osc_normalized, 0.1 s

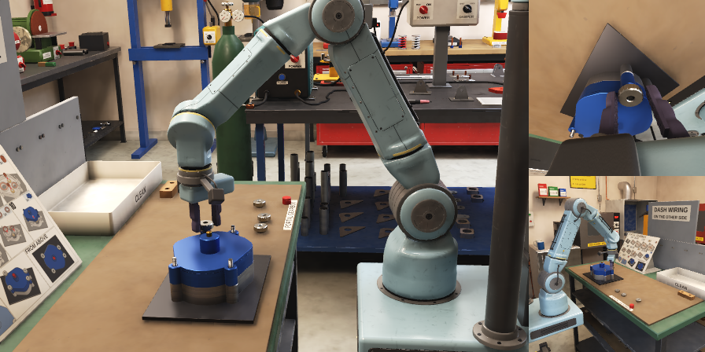R 491 82 104, 1 0 -100, -66 -75 -1, 37. Base. Camera 203 1221 563, 13 -95 -30, -99 -13 -3

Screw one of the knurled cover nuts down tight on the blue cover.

[-0.021, 0.005, 0.000, -0.001, 0.003, 0.349, -0.03, 0.000, 0.000, 0.000]
